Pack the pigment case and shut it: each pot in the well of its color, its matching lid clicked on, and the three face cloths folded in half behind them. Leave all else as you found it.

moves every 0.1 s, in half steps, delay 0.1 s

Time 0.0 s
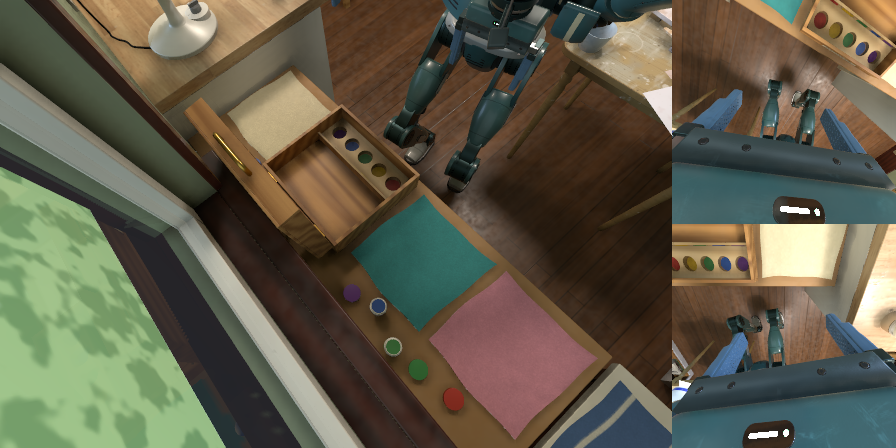C569 R474627434499600499420500561110e482584508 L553628371499600500420499560110e628588365

hold
B504502498
B513506492
B525511484
B537516477
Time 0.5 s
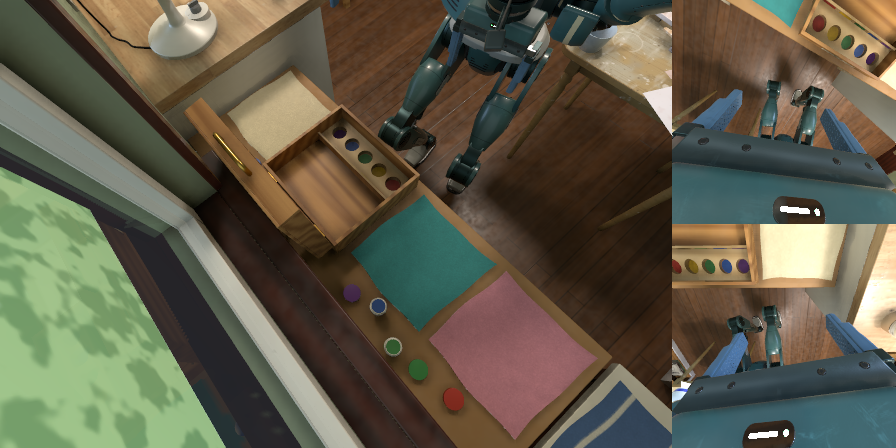C569 R473627432499600499421500562110e482584506 L551627368499600500421499561110e626588363

B546520471
B553522466
B557524464
B557524464
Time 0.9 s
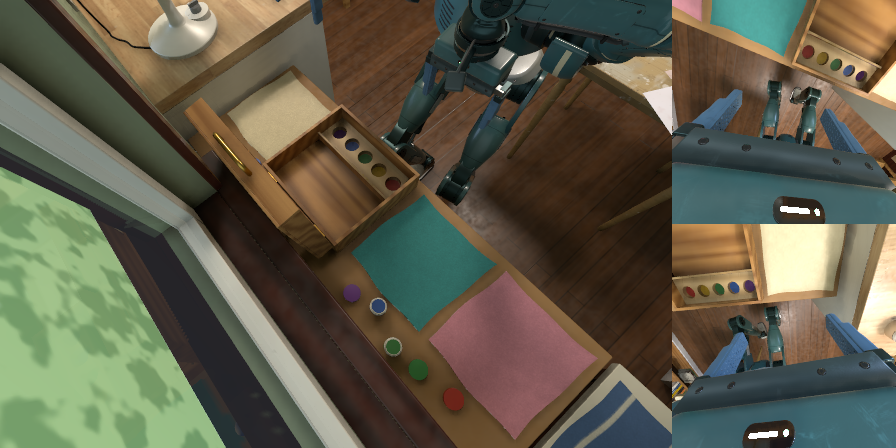C569 R464627421499600499427500569110e480584495 L536628350499600500427499568110e612588340

B554523466
B548520469
B540517474
B530513481
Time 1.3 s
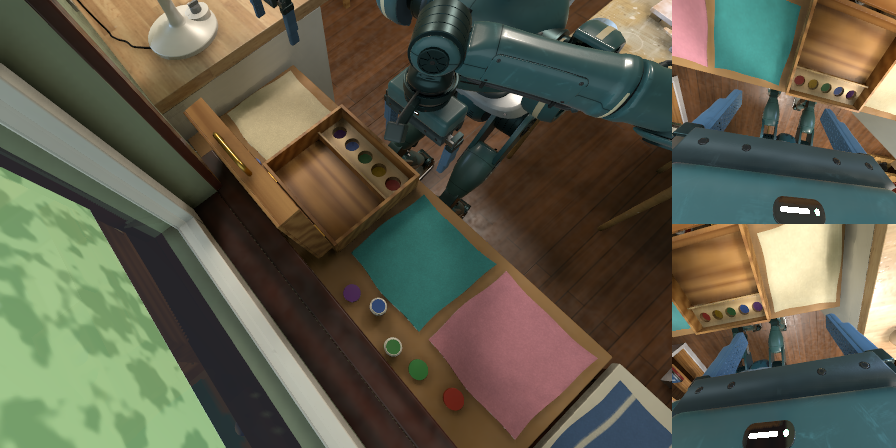C569 R453627409499600500435500576110e477584482 L518628331499600501434499575110e592588313

B518508489
hold
hold
hold
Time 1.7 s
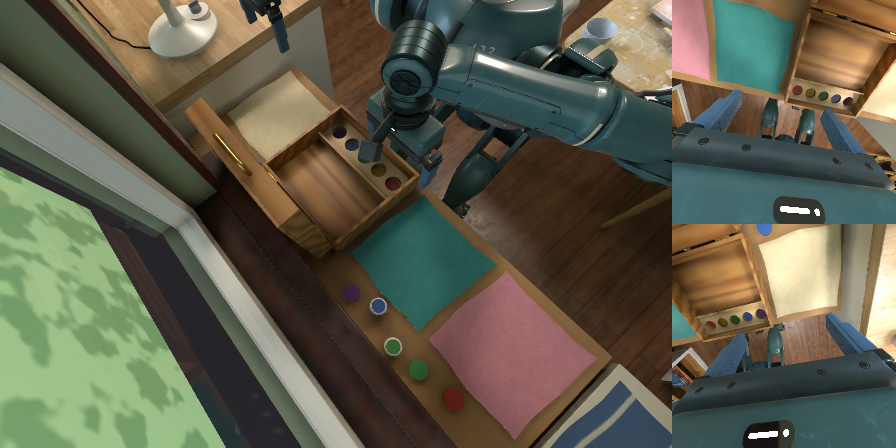C569 R450627406499600500437500578110e475584476 L512628326500600501436499577110e583588304

hold
hold
hold
hold
hold
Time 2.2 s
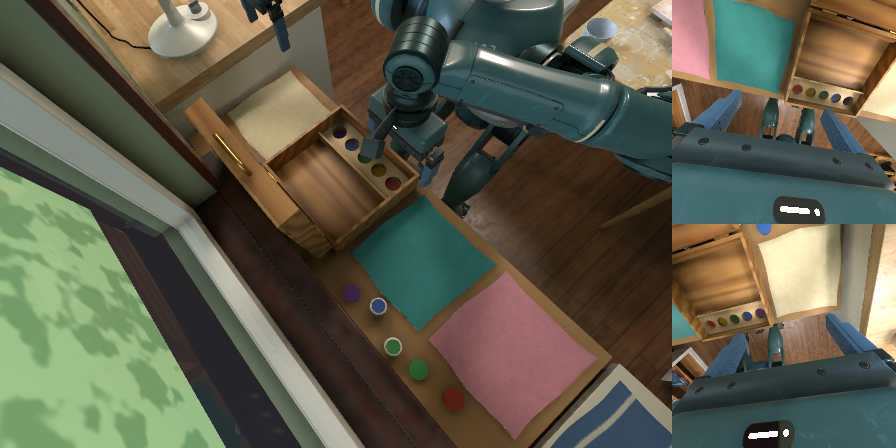C569 R450627407499600500437500578110e475584477 L512628327499600501436499577110e584588304

R498498504
R496496508498504501500
R491494512497506502500
R489492516495506504500e509500518
R489490521494508505500e514500525
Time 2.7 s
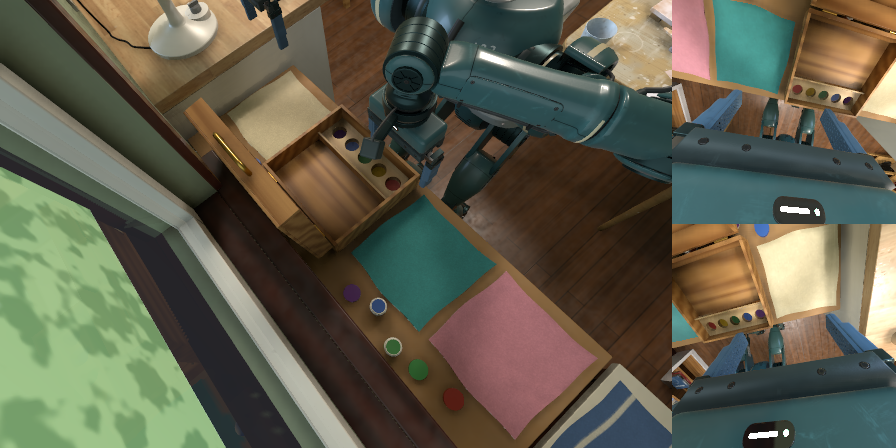C569 R449626408498600498439500579110e476584478 L512628327499600501436499577110e584588304

R488490527494510505500e515504529
R483488530491512504500e514508532
R483486533491512504500e518510537
R483486538489512506500e517514540
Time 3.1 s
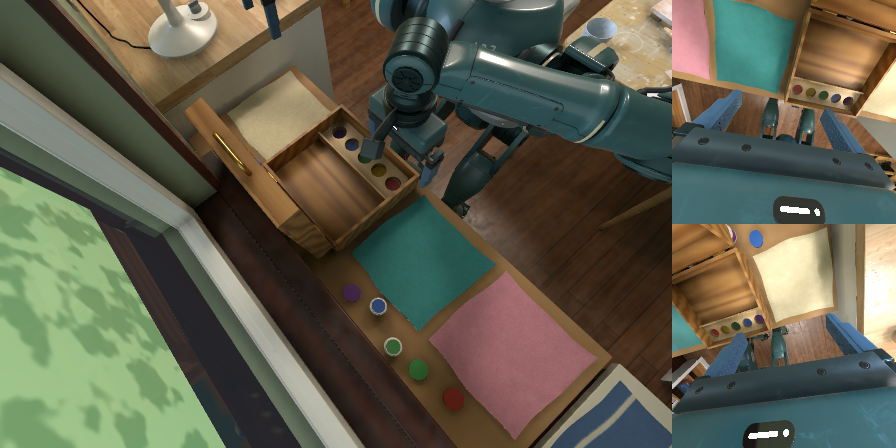C569 R446624414495600493444503583110e479585485 L512628327499600501436499577110e584588304

R481488542488514507500e518518544
R480490543486516505500e519520545
R483492543485516504500e519524545
R483494543484514505500e519530545
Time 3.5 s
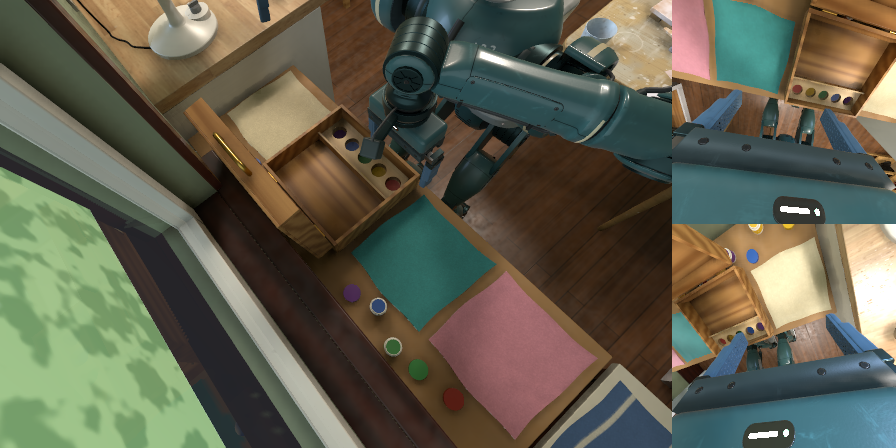C569 R442621422489598484453509588110e483589494 L512628327499600501436499577110e584588304

R483498543482514503500e518536547
R484500542481514502500e515540546
R485504539481514502500e513544543
R485506534481512502500e510548540
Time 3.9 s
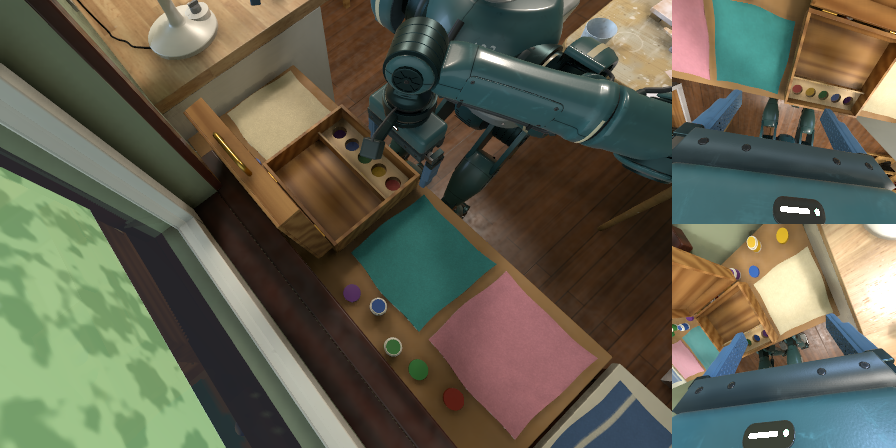C569 R438620432485595472463520591110e486597504 L512628327499600501436499577110e584588304

R486510528478510501500e508552537
R487512520478508501500
R491514512478506501500
R490514503480504500500
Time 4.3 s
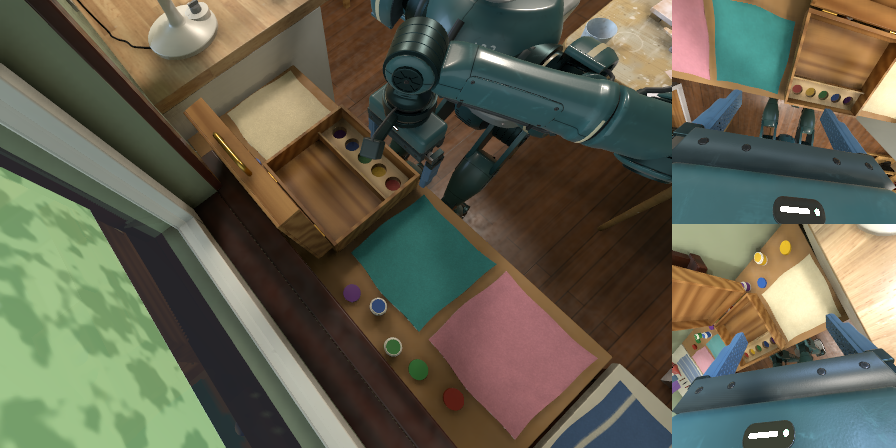C569 R435622439481589458470535589110e488609512 L512628327499600501436499577110e584588304

R492516493480500500500e487556512
R494518485482498499500e480560507
R497522472482496496500e474558499
R503530460485492494500e467554490
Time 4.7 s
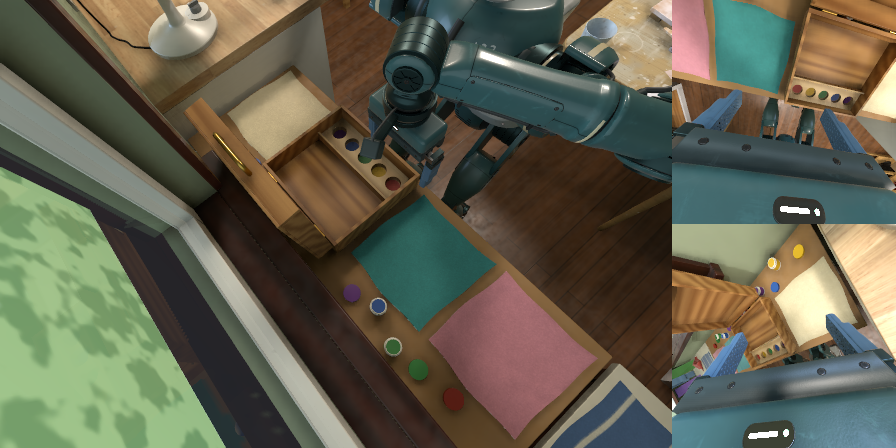C569 R433626438480581445470548582110e485622516 L512628327499600501436499577110e584588304

R510536450490490490500e458552481
R515538441493488488500e453544475
R522536433497484490500e450532467
R528532431501482492500
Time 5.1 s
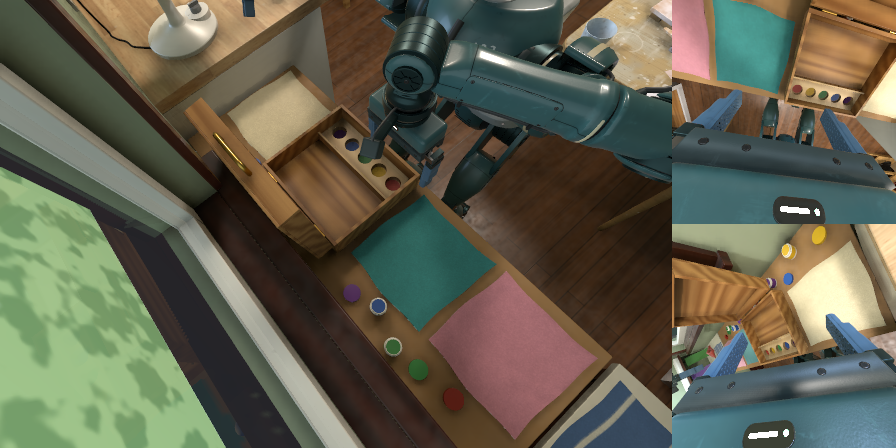C569 R435633427490577437469558575110e477633512 L512628327499600501436499577110e584588304

R532526430504482495500e451518455
R537520429506482498500e454506452 Le501496502
R538516431508482501500e458492451 Le502498503
R542512433511482504500e460482447
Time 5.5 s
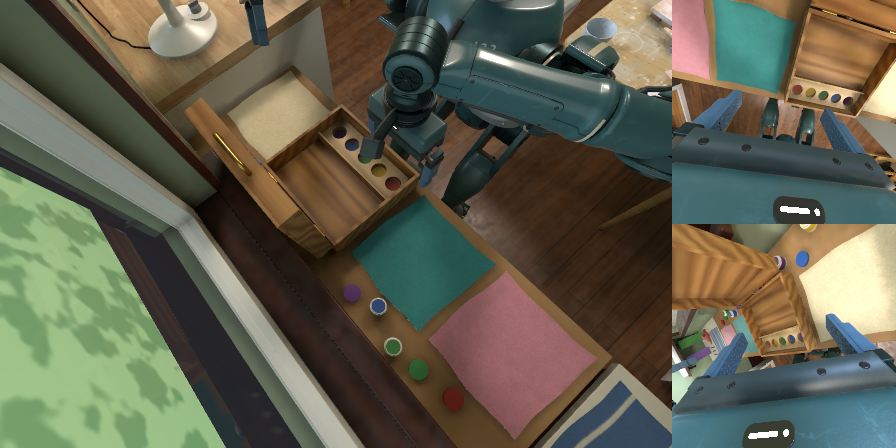C569 R441639412502579438462558572110e467637503 L512628327499600500436499577110e584587304

R542512440515482506500e465474451
R540510450514484509500e472470456
R537508457516486511500e477464460
R533508465517490512500e481460459
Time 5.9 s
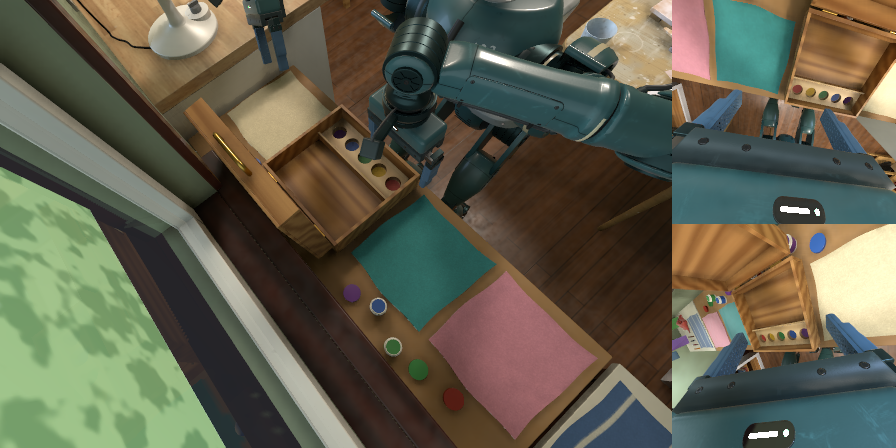C569 R450642399506585447449548572110e458631492 L512628327499600501436499577110e584587305

R528508471516492515500e487456460
R525506476516492515500e493452468
R520506483514494515500e498454471
R514506489515496516500e501456474
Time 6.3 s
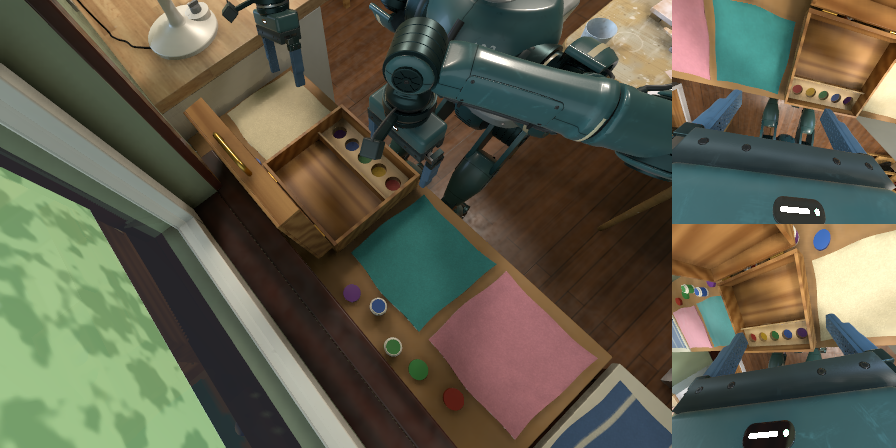C569 R457643392500591459440533573110e455622484 L512628327499600501436499577110e584587305

R511506494515498516500e505456476
R508504497514500515500e507456480
R504502499512500513500e510460483
R501502502512500513500e509464486
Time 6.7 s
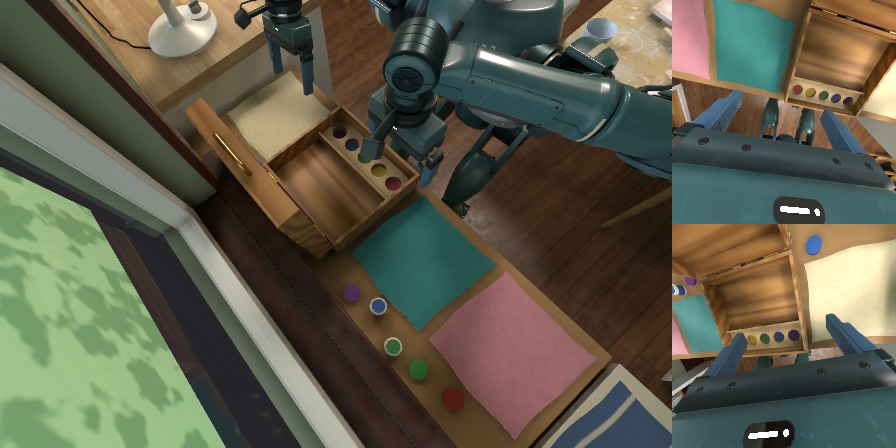C569 R459645390490595469436518575110e456612479 L512628327499600501436499577110e584587305

R500500503510502513500e510468487
R500500503508502511500e511470492
R498500504507502510500
R497500502505502506500e508482494
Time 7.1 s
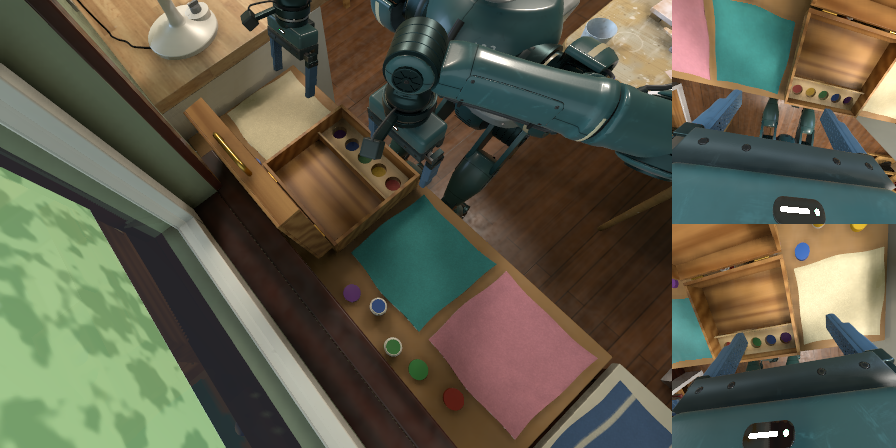C569 R459645390481595477436506576110e458605476 L512628327499600501436499577110e584587305

R497500502504502505500e508484497
Re506490498
R500500503501500502500
hold
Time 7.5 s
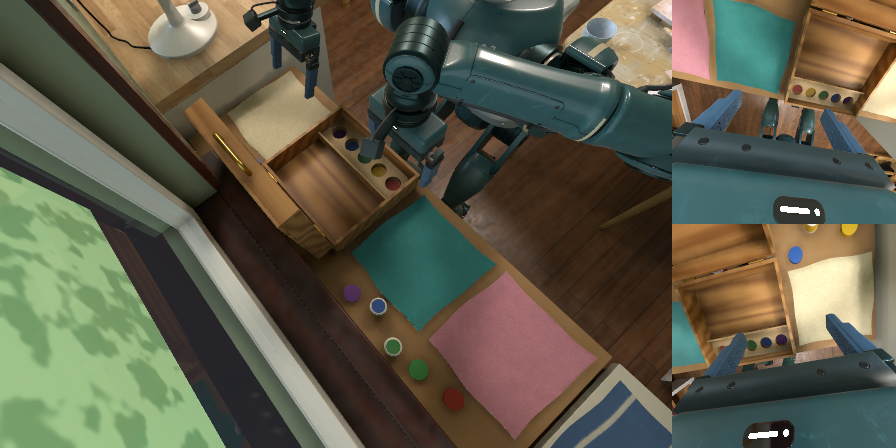C569 R459645391477595480437501577110e460602475 L512628327499600501436499577110e584587305

R500500500
hold
hold
R480514500500500500460
R457532500502500499460
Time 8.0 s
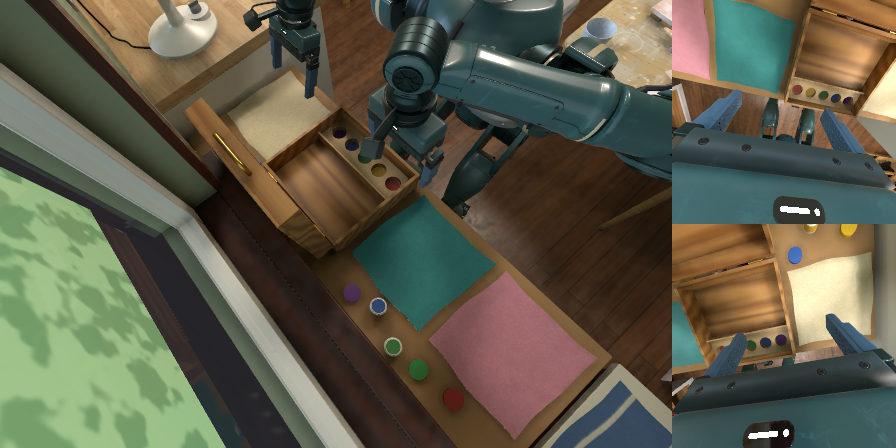C569 R458645391476595480436500577110e460602475 L512628327499600501436499577110e584587305

R440544500502500499460
R432548499502500499461
R429552499502500499500
R427554500502500499500
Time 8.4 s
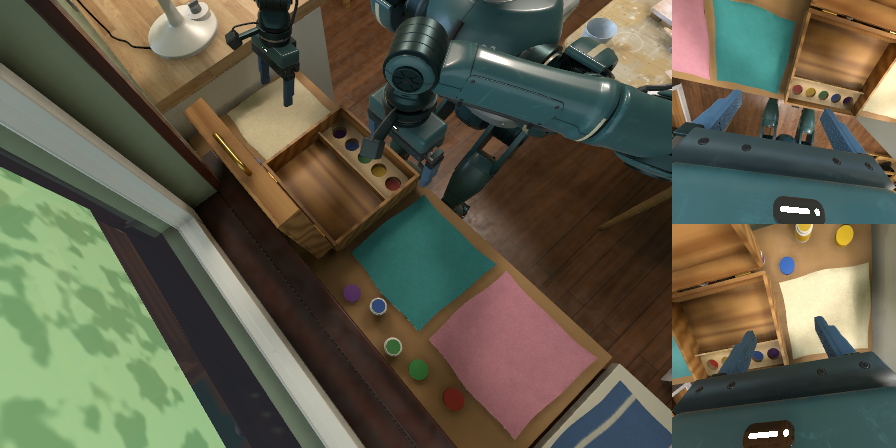C569 R445655391478596482437500577077e457607476 L512628327499600501436499577110e584587305

R427554500502500499500e489520496
R427552500
R429552496502500499500
R428554492
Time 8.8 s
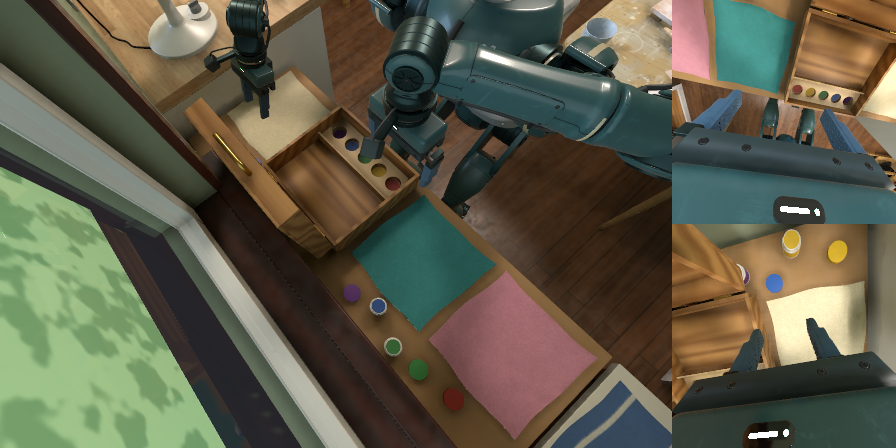C569 R429667391479596483437500577060e454613474 L512628327499600500436499577110e584587305

R429554486502500499500
R431554482
R435554474
R439554466e486516445
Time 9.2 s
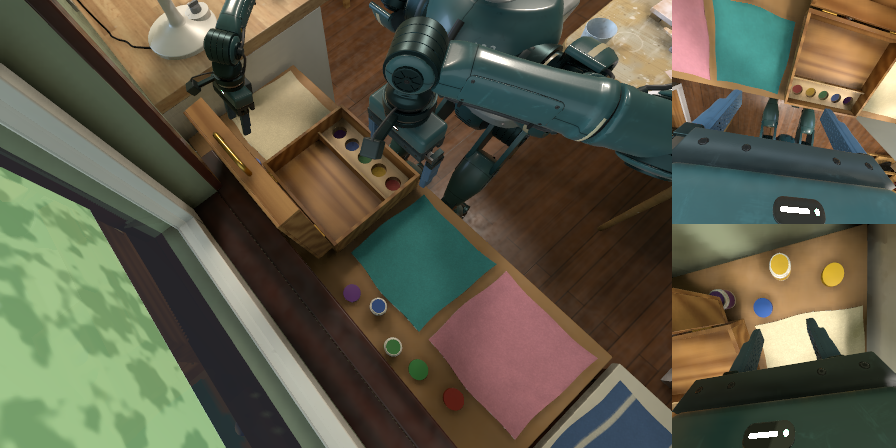C569 R413679388480597484437500577060e451617468 L512628327499600500436499577110e584587305

R445550461
R453544461
R463536465
R474526472
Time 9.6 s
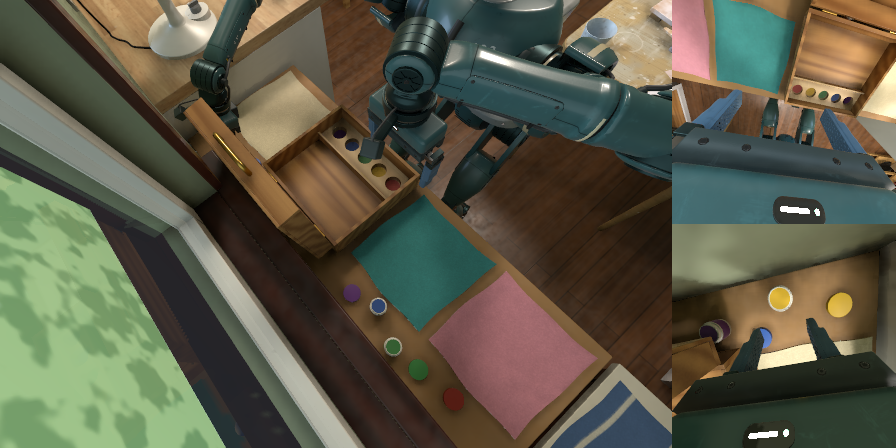C569 R402689380480597484437500577060e448622455 L512628327499600501436499577110e584587305

R485514484
hold
hold
hold
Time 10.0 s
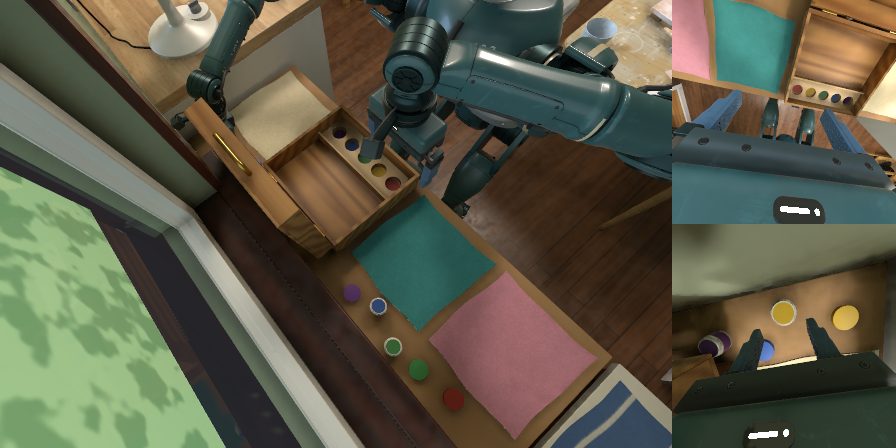C569 R399692378480597484437500577060e447625450 L512628327499600501436499577110e584587305

hold
R492514496
R486526491
R486534488
R486532488
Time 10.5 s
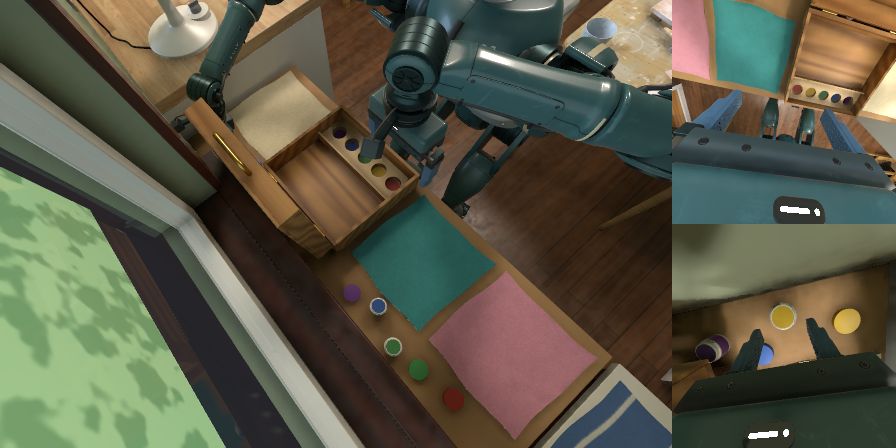C569 R397695377480597484437500577060e447626448 L512628327499600501436499577110e584587305

R487528490
R490522493
R493512498
hold
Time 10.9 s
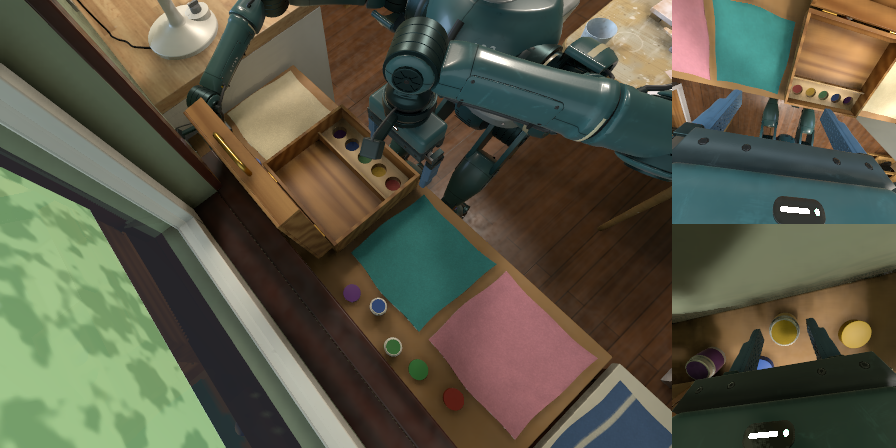C569 R395701375480597484437500577060e446630444 L512628327499600501436499577110e584587305

R500500500
hold
R500500500500500500470
R500500500
hold
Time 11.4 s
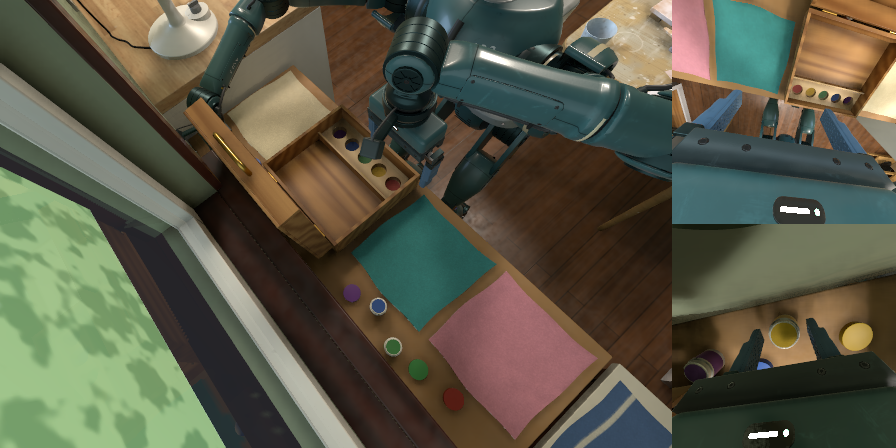C569 R394701375480597484437500577059e446630444 L512628327499600501436499577110e584587305

hold
hold
hold
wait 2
R509482508500500500490
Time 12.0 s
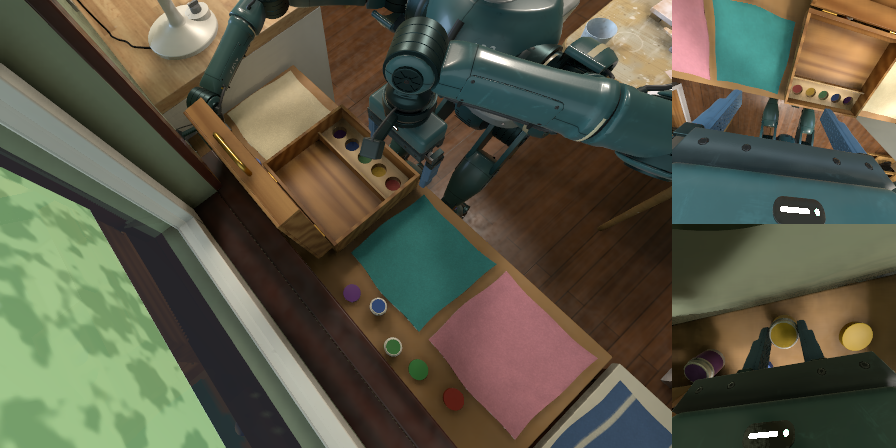C569 R394701375480597484437500577036e446630444 L512628327499600501436499577110e584587305

R518462514
R523452517
R528454517e504468532
R535458516500494500500e505466534
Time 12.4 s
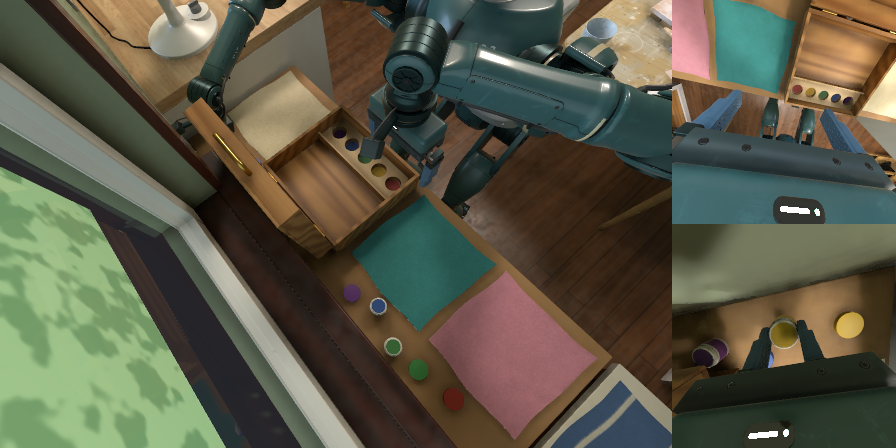C569 R398695377479596484437500577036e447626449 L512628327499600501436499577110e584587305

R544460515500490500500e506474538
R558462516500486497500e507480542
R570462517500482497500
R575464516500480500500
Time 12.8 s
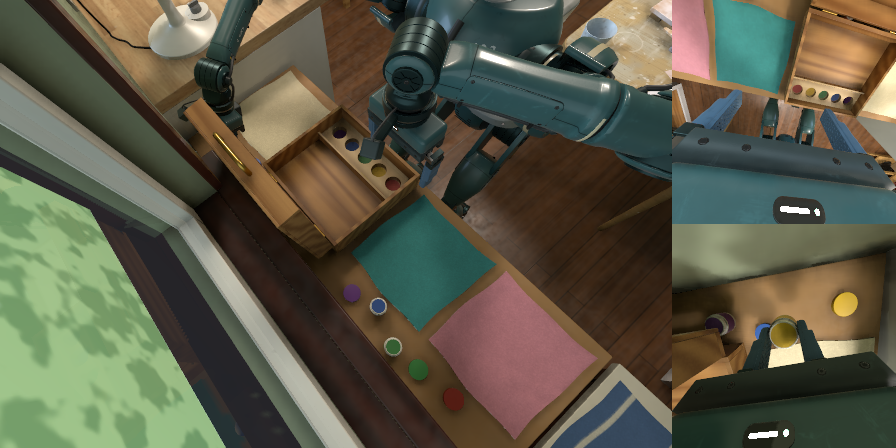C569 R407686380481597482432500573036e448620457 L512628327499600501436499577110e584587305

R578464516500478500500
R580466512502478499500
R582468508500478497500
R585474503500476497500
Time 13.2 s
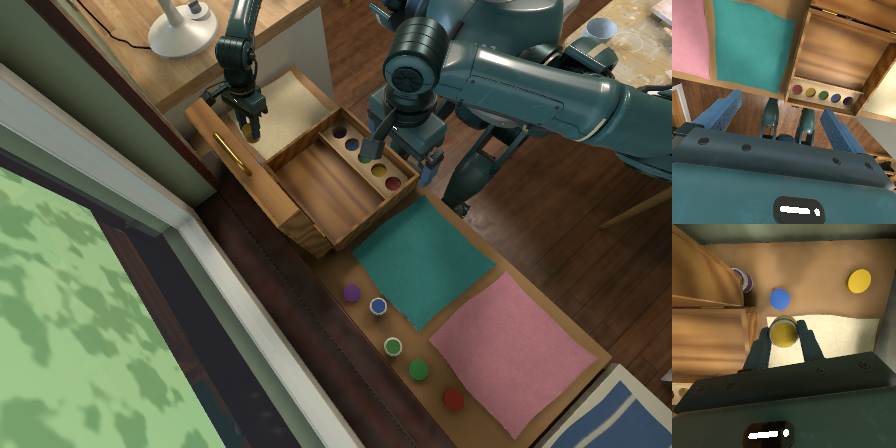C569 R424678384483596479421499561036e451617467 L512628327499600501436499577110e584587305

R586478498502476499500e507484510
R587484492500474500500e506482501
R588488486499470498500e504486495
R585494480500470497500
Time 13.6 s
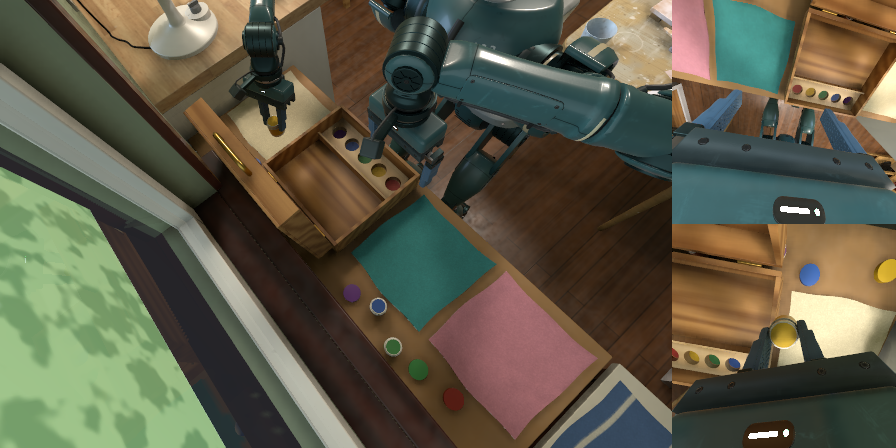C569 R443673383488597477411499546036e452614470 L512628327499600501436499577110e584587305

R585498476502470499500
R585502473500470500500
R585504470499472498500
R584504472499472498500e501482452
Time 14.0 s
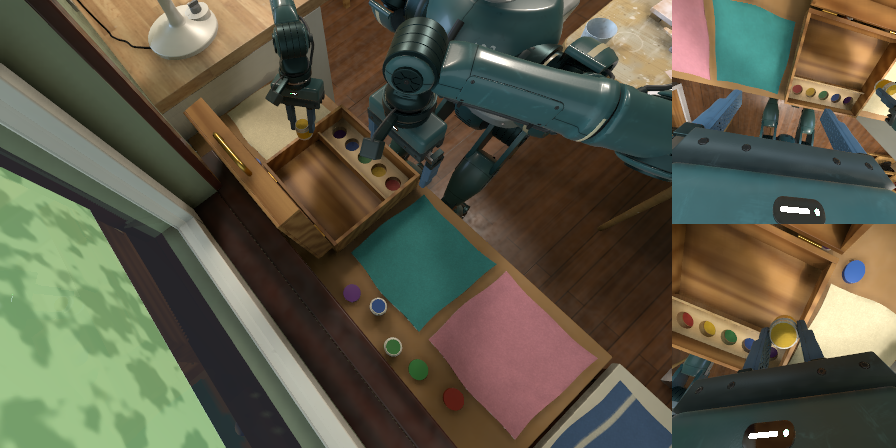C569 R462673378493597475403499524036e452612465 L512628327499600501436499577110e584587305

R584502472500472500500e503478448
R584502472500472500500e503482445
R584502472499472498500e505486441
R584504472499470498500e507486437
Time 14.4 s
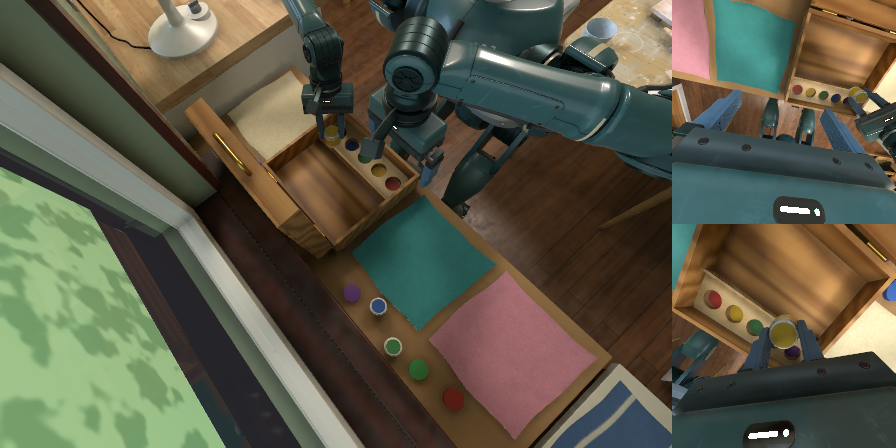C569 R480673371499597474400499503036e452608453 L512628327499600500436499577110e584587305

R584504472499470498500
R579516475502472499500
R569528478500476500500
R549546485499486498500
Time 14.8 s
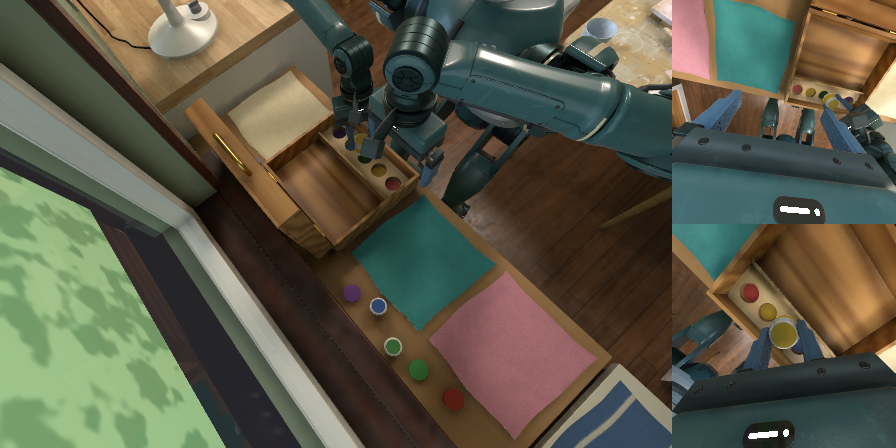C569 R498675365505597475402500481036e454606439 L512628327499600500436499577110e584587305

R531558491499494498500e506516458
R516554495
R509540498
R503522500
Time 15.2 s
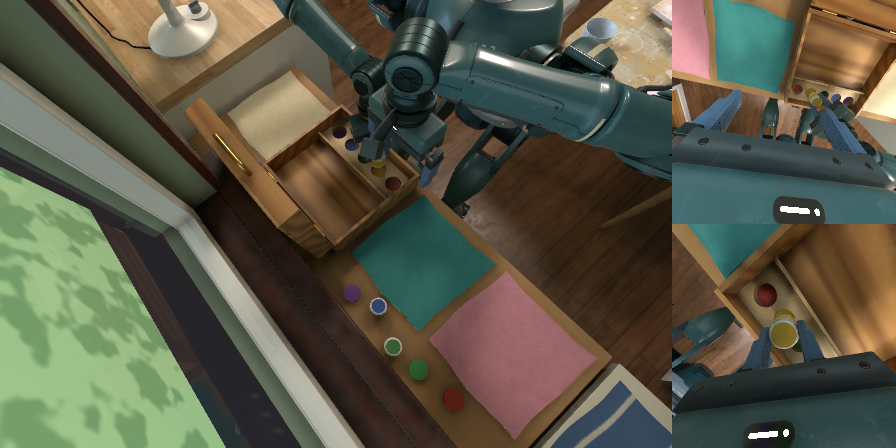C569 R506686363507597475403500475036e455609429 L512628327499600501436499577110e584587305

R500508500
hold
hold
R500506497
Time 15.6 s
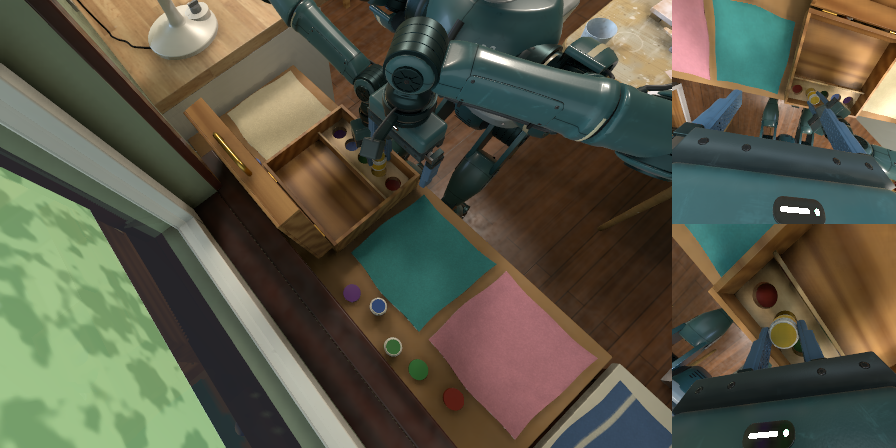C569 R507689363507597475403500475036e455610427 L512628327499600501436499577110e584587305

R500514497
R500518497
R502518499
R502518499
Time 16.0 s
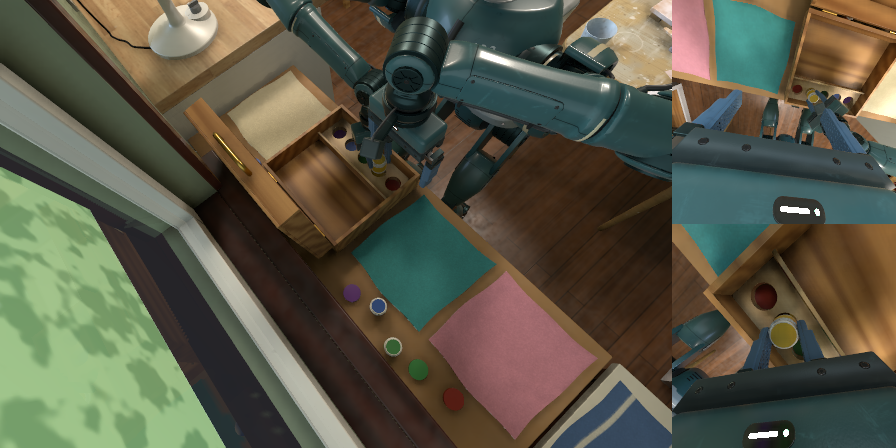C569 R507692362507597475403500475036e455612426 L512628327499600501436499577110e584587305

R500516500
R500508500
hold
hold
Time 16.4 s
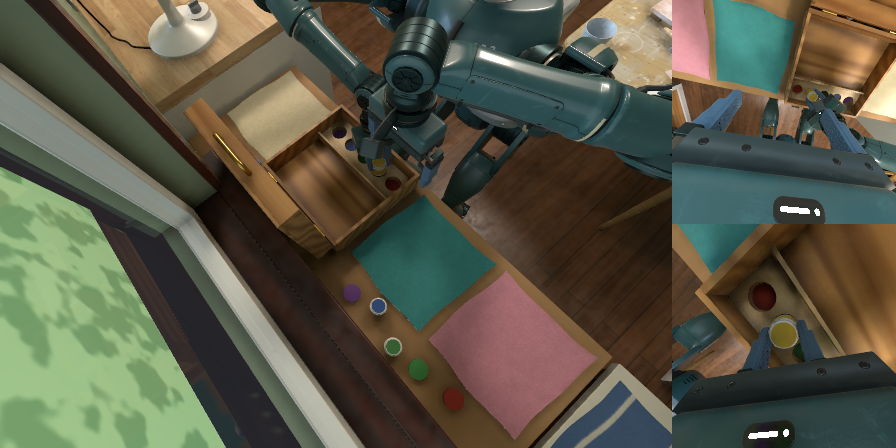C569 R507695362507597475403500475036e455613425 L512628327499600501436499577110e584587305

hold
R500506500
R500510500
R500512500
R500512500
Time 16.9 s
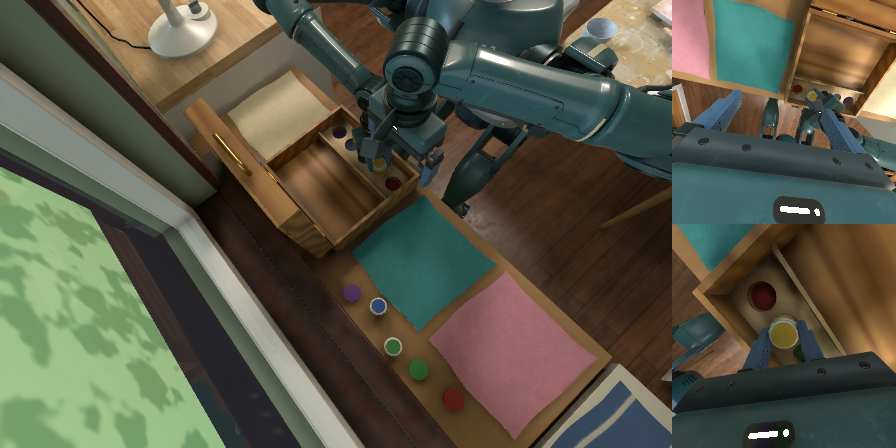C569 R507696362507597475403500475036e454614424 L512628327499600501436499577110e584587305

R500512500
R500512500
hold
hold
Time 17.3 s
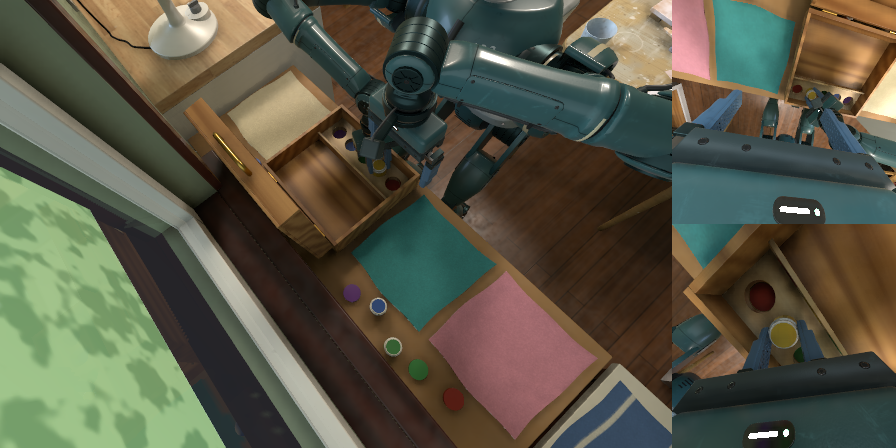C569 R507699362507597475403500475036e454616423 L512628327499600501436499577110e584587305

hold
R500500500500500500510
hold
hold
